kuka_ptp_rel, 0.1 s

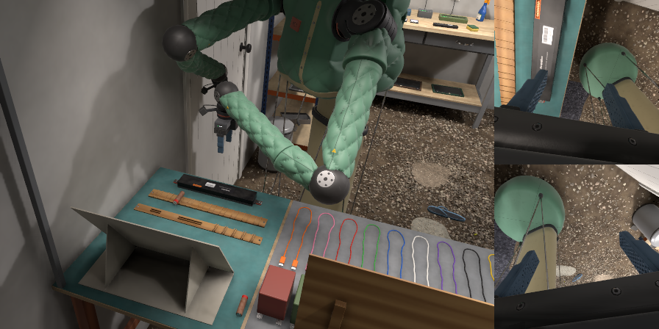R joints 83 -17 146 138 -50 -50 -121, 226 -395 86, -29 0 -96, -19 -98 5, 110. L joints 42 31 -74 128 50 -104 35, 475 8 179, 0 0 -100, -77 -64 0, 76. Torso joints 917. Base. Camera 1153 1152 1004, -47 -68 -57, -84 53 6

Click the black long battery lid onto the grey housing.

R: PTP_REL {A1 0.10, A2 -0.01, A3 -0.04, A4 0.13, A5 -0.06, A6 -0.04, A7 -0.04}
L: PTP_REL {A1 0.58, A2 0.10, A3 -0.45, A4 0.27, A5 0.42, A6 0.15, A7 0.51}
SET_torso({t1 -1.3})
